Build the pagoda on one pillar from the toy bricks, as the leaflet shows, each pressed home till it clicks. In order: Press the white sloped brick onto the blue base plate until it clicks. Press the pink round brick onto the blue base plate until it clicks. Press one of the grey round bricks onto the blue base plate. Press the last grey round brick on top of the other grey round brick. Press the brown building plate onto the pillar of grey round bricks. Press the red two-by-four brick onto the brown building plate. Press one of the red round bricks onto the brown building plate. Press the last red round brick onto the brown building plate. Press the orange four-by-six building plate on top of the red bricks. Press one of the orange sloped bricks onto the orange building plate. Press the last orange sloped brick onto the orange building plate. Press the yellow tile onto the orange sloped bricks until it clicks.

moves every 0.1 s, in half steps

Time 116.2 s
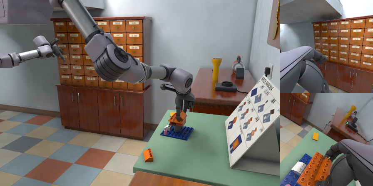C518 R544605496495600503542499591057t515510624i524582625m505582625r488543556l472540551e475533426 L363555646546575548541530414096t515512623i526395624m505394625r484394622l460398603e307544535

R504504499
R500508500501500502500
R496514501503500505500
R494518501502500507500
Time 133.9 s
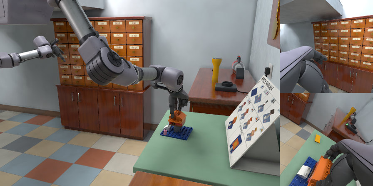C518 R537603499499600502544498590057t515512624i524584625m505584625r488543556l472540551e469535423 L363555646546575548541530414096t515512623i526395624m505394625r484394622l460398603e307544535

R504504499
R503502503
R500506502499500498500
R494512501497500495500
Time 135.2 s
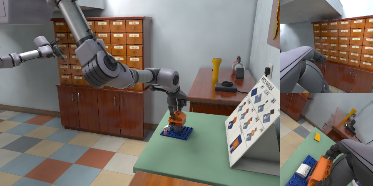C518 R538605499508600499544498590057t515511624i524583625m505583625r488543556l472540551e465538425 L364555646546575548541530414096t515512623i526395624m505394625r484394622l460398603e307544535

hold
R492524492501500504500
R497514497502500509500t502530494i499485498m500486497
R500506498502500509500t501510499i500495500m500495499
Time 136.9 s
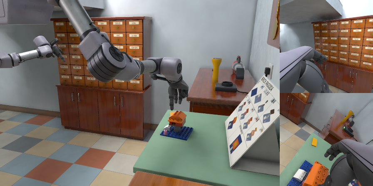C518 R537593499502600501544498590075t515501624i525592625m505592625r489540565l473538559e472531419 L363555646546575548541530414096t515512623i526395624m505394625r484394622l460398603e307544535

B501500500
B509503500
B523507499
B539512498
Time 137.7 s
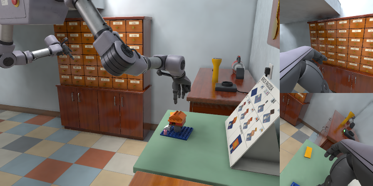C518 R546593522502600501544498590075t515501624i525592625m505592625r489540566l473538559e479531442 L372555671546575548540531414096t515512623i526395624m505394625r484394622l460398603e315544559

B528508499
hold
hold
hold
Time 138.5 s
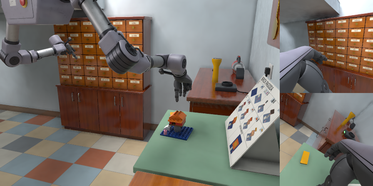C518 R548593528502600501545498589075t515501624i525592625m505592625r489540566l473538559e481531448 L375555677546575548540530413096t515512623i526395624m505394625r484394622l460398603e317544566

Rt500500501i500501501m500497500
Rt500496501i501505501m500483494
Rt500491500i501509500m500464479
Rt500488499i501510499m500457458
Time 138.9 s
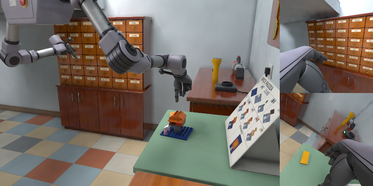C518 R548593528502600501545498589071t515495624i525599626m505564612r489540566l473538559e481531449 L375555677546575548540530414096t515512623i526395624m505394625r484394622l460398603e318544566

Rt500490498i501508498m500471457
Rt500495499i500504499m500488471
hold
Rm500499496
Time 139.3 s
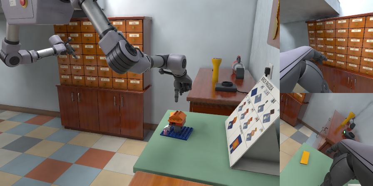C518 R548593528502600501545498589071t515488623i526605624m505544575r489540566l473538559e481531449 L375555677546575548540530414096t515512623i526395624m505394625r484394622l460398603e318544566

Rt500502500i500496501
R497504503503510497500t500505501i499492501m500500499
R494510507506526493500t500508501i499490501
R487518509508536492500t500510501i499490500
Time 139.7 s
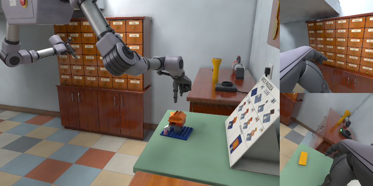C518 R548594529505600503554495584060t515495624i525596626m505543574r489540566l473538559e478533449 L375555677546575548540530414096t515512623i526395624m505394625r484394622l460398603e318544566

R487520511511538490500t500511500i499490497
R489522514511538488500t500510495i499490492
R486528515511538490500t500511490i499490488
R483532519511538490500t500510486i499490487
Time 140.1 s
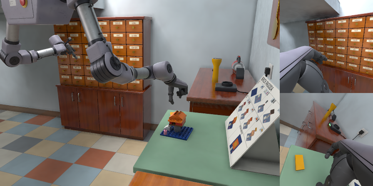C518 R545599532513599508574485566038t515509618i524581616m505543574r489540566l473538559e466541454 L375555677546575548540531414096t515512623i526395624m505394625r484394622l460398603e318544566

R483532521513538491500t500510488i500496493
R483534521514538491500t500504493i500496496
R483534521514536493500t500501500i500500499
R483532521514536493500t500504501i499495498m500500499r500500499
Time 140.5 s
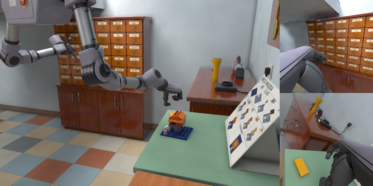C518 R542606537521597513587475542029t515515610i524577610m505543574r489540566l473538559e455548464 L375555677546575548540531414096t515512623i526395624m505394625r484394622l460398603e318544566

R483532521516538494500t500501499i500499499m500500501r500500501
R482534523516536494500t500503499i500496499m500500499r500501500
R484534523518536494500t500497500i500501501m500500501r500500501
R485532521520536494500t500500499
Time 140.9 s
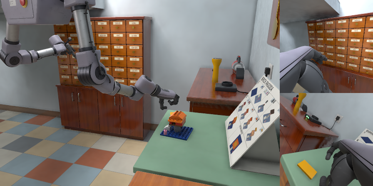C518 R539613541529594517594468515027t515517609i523574609m505543574r489540566l473538559e449550473 L375555677546575548540531414096t515512623i526395624m505394625r484394622l460398603e318544566

R483530519520536494500
R486528517520536494500t500501499i500501500
R488524516520534494500
R491520512521534497500
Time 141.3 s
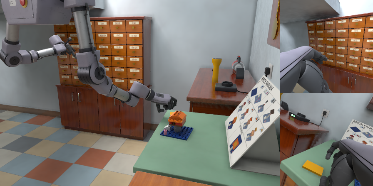C518 R536618545537590522593465487027t516517608i524575610m505543575r489540566l473538559e447551481 L375555677546575548540531414096t515512623i526395624m505394625r484394622l460398603e318544566

R491518510523534497500
R492512506517524498500
R497504503508512500500
hold
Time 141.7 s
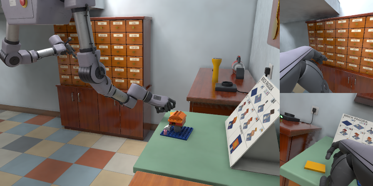C518 R535620546542587525589466471027t515517608i524575610m505543575r489540566l473538559e446551486 L375555677546575548540530414096t515512623i526395624m505394625r484394622l460398603e318544566

hold
R511504505491500510500
R522510509484500523500
R533514516483500529500
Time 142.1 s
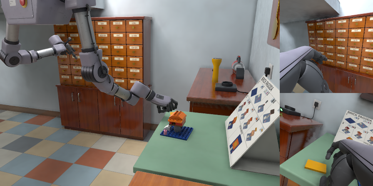C518 R538621547533593519592473472027t515517608i524575610m505543575r489540566l473538559e448551489 L375555677546575548540530414096t515512623i526395624m505394625r484394622l460398603e318544566

R533516516483500529500
R530518513480500530500
R527516515481500528500
R524516512481500528500
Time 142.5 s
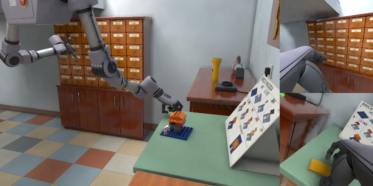C518 R543626550513599507596489475027t515517608i524575610m505543575r489540566l473538559e457548500 L375555677546575548540531414096t515512623i526395624m505394625r484394622l460398603e318544566

R517514508481500526500
R509514504487500520500
R504516501
R500512498
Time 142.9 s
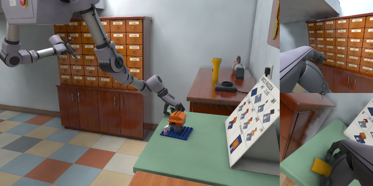C518 R544629550502600500597498475027t515517608i524575610m505543575r489540566l473538559e464545508 L375555677546575548540530414096t515512623i526395624m505394625r484394622l460398603e318544566

hold
hold
Rt500503500i500498500
Rt500506500i500495500
hold
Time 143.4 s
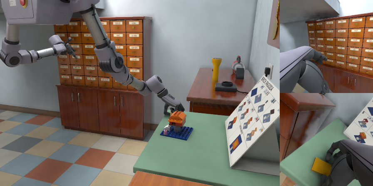C518 R545629550502600500597498475022t515521608i523572610m505543575r489540566l473538559e464545508 L375555677546575548540530414096t515512623i526395624m505394625r484394622l460398603e318544566

Rt500504500i500495500
Ri500495500
Ri500495500
Rt500501500i500495500
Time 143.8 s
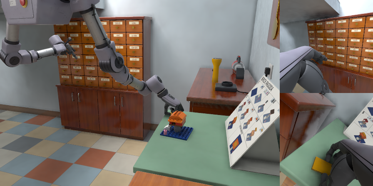C518 R545629550502600500597498475016t516524608i523567610m505543575r489540566l473538559e464545508 L375555677546575548540530414096t515512623i526395624m505394625r484394622l460398603e318544566

Rt500498500i500499500
Rt500501499i500498498m500500498r500500498l500500499
Rt501503499i500497498m500500497r500500497l500500497
Rt501505499i500496499m500500497
Rt500504499m500500497r500500497
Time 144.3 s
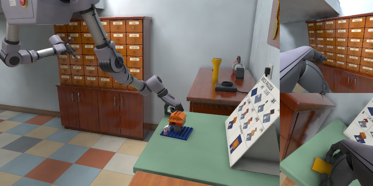C518 R545629550502600500597498475015t516524608i523565609m505543572r489540563l473538556e464545508 L375555677546575548540530414096t515512623i526395624m505394625r484394622l460398603e318544566

Rt500504499i500496499m500500497r500500497l500500498
Rm500500497l500500498
Rm500500497r500500497l500500498
R500500500m500500497l500501498
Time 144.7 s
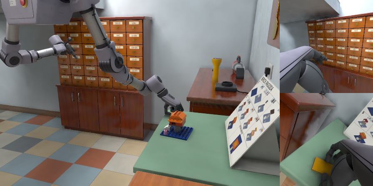C518 R545629550502600500597498475015t515525608i523566610m505543568r489540560l473538554e464545508 L375555677546575548540530414096t515512623i526395624m505394625r484394622l460398603e318544566

R500490500
R500476498500504500500m500501497r500501499
R499454496500508500500
R499438487500512500500r500501499l500501499
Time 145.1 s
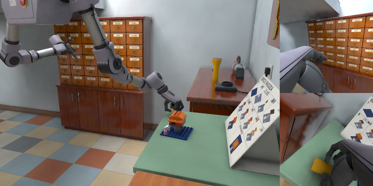C518 R544622550502600500596498472015t515525608i523565610m505544565r488541558l473539553e463546506 L375555677546575548540530413096t515512623i526395624m505394625r484394622l460398603e318544566

R497430460500514500500
R496430431498514501500r500501499
R494440406498514501500
R493454400500514500500
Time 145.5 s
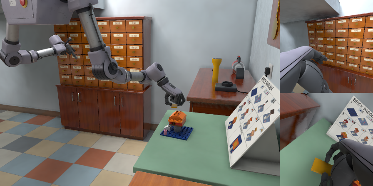C518 R543609535502600500593498462015t515525608i523566610m505544564r488542557l472539552e459549493 L375555677546575548540530413096t515512623i526395624m505394625r484394622l460398603e317544566

R493460393500514500500
R494462394500514500500
R494462394498514501500
R494462396498514501500
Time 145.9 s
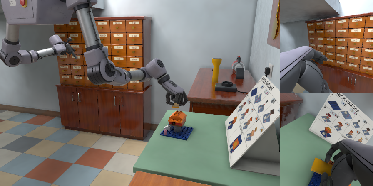C518 R542601513502600500588498453015t515525608i523566610m505544564r488542557l472539552e459548471 L375555677546575547540530413096t515512623i526395624m505394625r484394622l460398603e317544566

R494468404500514500500
R495478417500514500500
R496494439500514502500
R498508465500514502500
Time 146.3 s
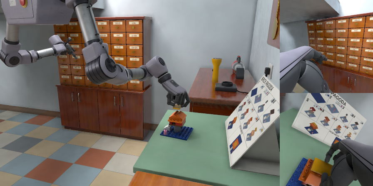C518 R541597498502600500583499445015t515525608i523566610m505544564r488542557l472539552e462542453 L375555677546575548540530413096t515512623i526395624m505394625r484394622l460398603e317544566

R499518485498512500500
R499518496
R500512502500502500500
hold
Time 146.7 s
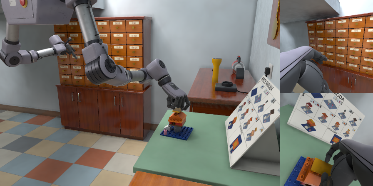C518 R541600497502600499581498441015t515525608i523566610m505544564r488542557l472539552e461543454 L375555677546575548540530414096t515512623i526395624m505394625r484394622l460398603e318544566

hold
hold
R498508500506498493500
R497516497510494486500
